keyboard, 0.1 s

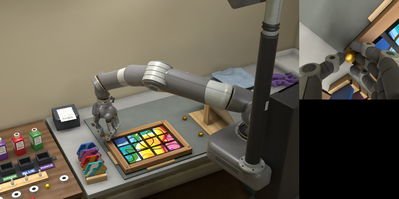R -217 1296 1799, 0 100 0, 92 0 -40, 20, tips 0 -20 176, 30 12 176, 0 23 179, -30 14 176. Base. Camera 1363, 0 52 85, 100 1 0

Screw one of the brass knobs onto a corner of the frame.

> r1 e11 x15 thumb 0 -1 0 middle 0 2 1
